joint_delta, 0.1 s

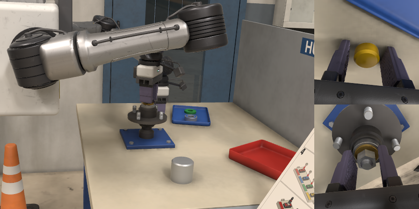R joints 105 13 -101 119 99 -76 136, 357 26 142, 0 0 -100, -53 -85 0, 34. L joints 90 58 -109 114 82 -73 57, 457 296 13, 0 0 -100, 0 -100 0, 48. Torso joints 289. Base. Camera 89 -1163 471, 23 93 -28, 97 -23 6

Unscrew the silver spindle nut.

R501500499500500501523466 B500500500
